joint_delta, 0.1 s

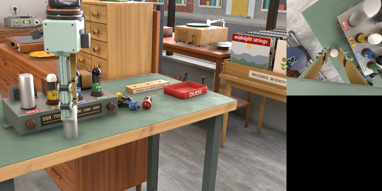R joints 3 47 95 1 38 -57, 860 -42 84, 0 1 -100, 81 -59 0, 38. Torso joints 145. Camera 88 278 393, 76 -56 -31, -59 -81 2

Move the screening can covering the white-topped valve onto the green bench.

R500500500500499500516
